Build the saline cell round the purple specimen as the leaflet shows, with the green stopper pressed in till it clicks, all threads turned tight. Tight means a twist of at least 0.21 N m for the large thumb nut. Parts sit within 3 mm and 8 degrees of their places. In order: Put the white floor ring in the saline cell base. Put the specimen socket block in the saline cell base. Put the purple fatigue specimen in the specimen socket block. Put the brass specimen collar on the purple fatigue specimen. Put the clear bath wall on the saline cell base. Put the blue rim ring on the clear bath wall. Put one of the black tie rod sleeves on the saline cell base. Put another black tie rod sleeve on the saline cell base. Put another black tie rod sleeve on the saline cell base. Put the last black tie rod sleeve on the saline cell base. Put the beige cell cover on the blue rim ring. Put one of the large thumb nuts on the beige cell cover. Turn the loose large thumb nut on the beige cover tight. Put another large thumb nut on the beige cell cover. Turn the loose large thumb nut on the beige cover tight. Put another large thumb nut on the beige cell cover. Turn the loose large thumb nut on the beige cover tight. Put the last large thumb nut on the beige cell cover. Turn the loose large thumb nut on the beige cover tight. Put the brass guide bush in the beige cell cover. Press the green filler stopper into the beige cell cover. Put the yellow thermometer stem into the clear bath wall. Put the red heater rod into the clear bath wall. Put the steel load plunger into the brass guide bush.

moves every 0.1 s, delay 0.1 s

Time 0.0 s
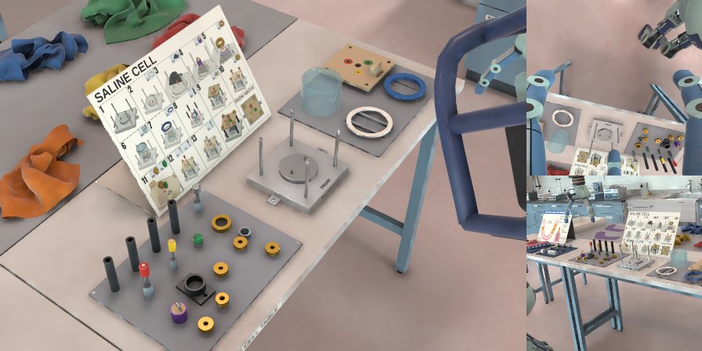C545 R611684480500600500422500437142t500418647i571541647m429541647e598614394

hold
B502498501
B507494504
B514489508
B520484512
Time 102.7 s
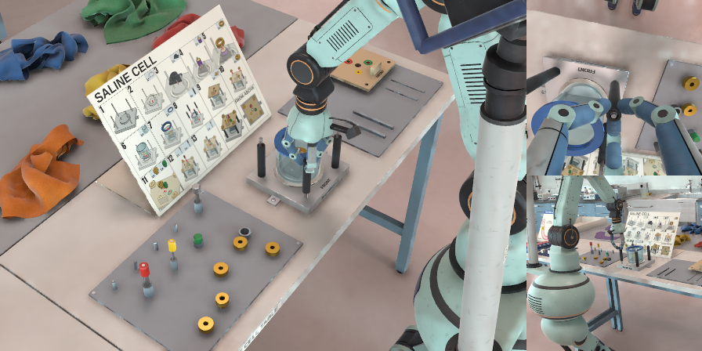C545 R520750509500600501417501445011t500487646i511507646m487507646e565621472

R499511500
R499506500
hold
hold
R499501500t500506497i492497496m509495495
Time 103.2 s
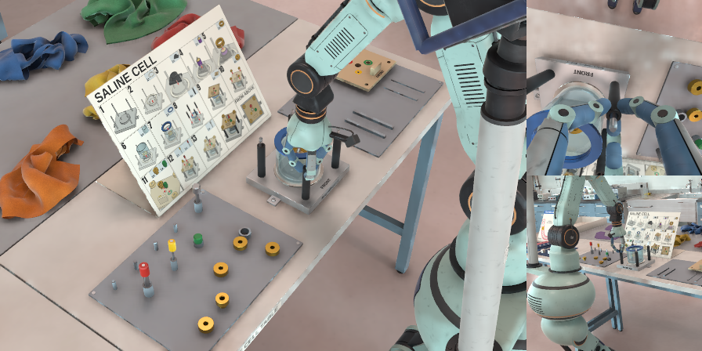C545 R520752509500600501417501445012t500486646i512507646m487507646e563622474

R499500500t500501500i499500500m501500500
Rt500498500i502501500m498501500
R499498500t500496500i503502500m497502500
R499491500t500489500i509506500m491505500
R500482500t500487500i512508500m490506500
R501473501t500491500i509505500m493505500
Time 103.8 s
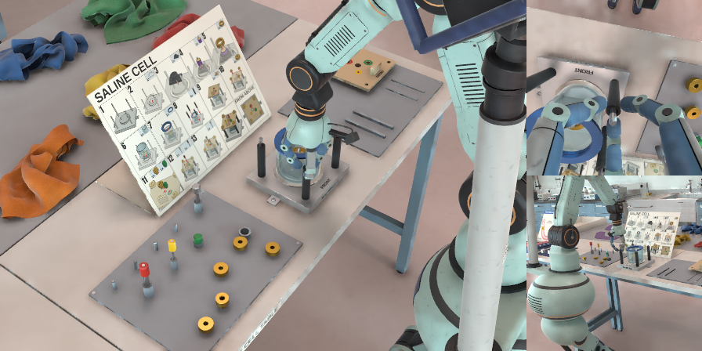C545 R520749509500600501417501445030t500476647i519511646m480511646e566620472

R502467502
R505468510500501500500
R509472519500502500500t500501500
R513480531500504500500
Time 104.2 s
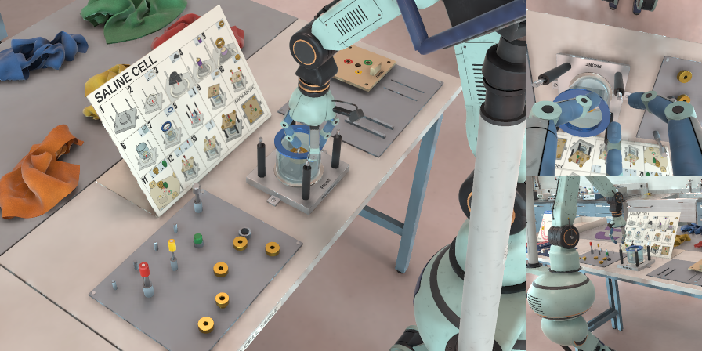C545 R522735513499600502416500446039t500472647i524513646m477514646e573617467

R517487540500506500500
R520493546500507500500
R521497548501508500500
R521502548501509501500
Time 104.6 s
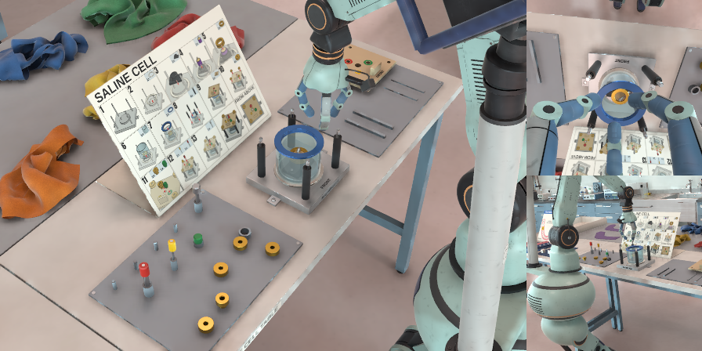C545 R531731532499600501411500455038t500473647i524514646m477514646e574618473

R521504548501509501500
R521506548501510501500
R521507547501510501500
R521509546501510501500
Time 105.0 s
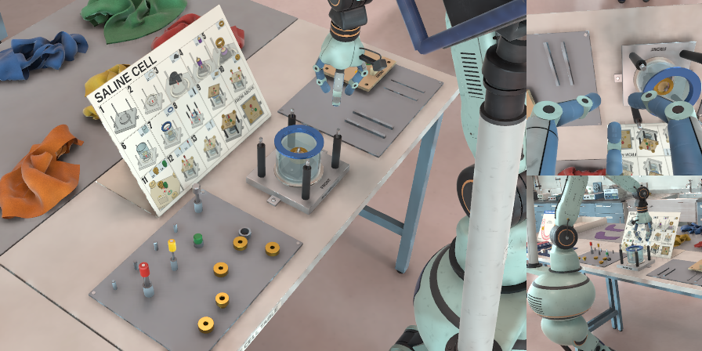C545 R540733553497600502405498468038t500473647i524514646m477514646e572623485

R521510547501511501500
R521510548502511501500
R520510548502511501500
R520511546501510501500
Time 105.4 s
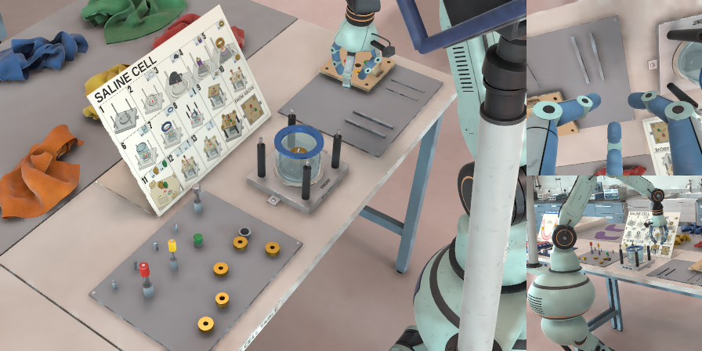C545 R550738573495600503401496484038t500473647i524514646m477514646e573630498

R521512547501510501500
R520512547501510501500
R521513547501510501500
R520515546501509501500
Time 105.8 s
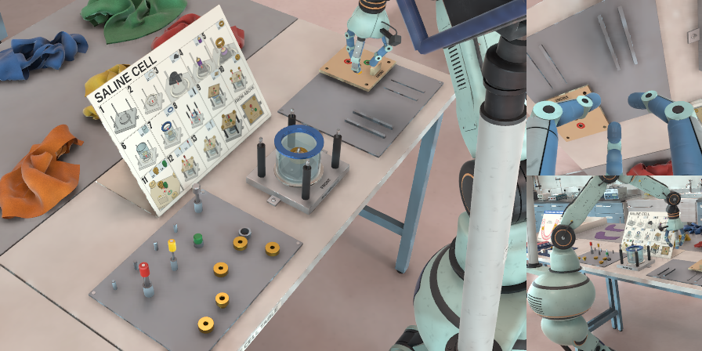C545 R559743594494600504400494499038t500473647i524514646m477514646e576642513

R519517545501508501500
R519519544501506501500
R518521540501505501500
R513522531501504501500
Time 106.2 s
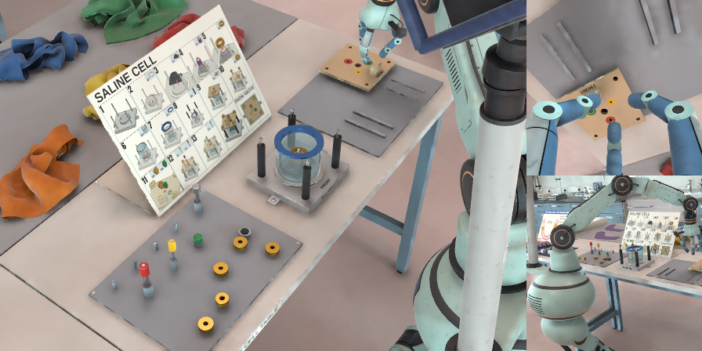C545 R568751612493600504401493509038t500473647i524514646m477514646e580658527

R509523522
R504521512501501500500
R501517504
R500509501
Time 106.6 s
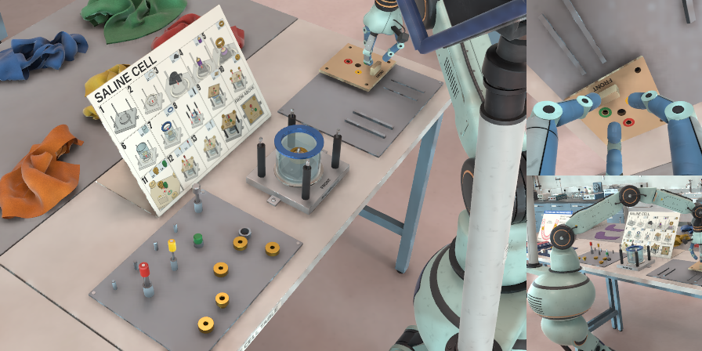C545 R571760618493600505401493511038t500473647i524514646m477514646e582668533

hold
hold
R499509499
R499518499
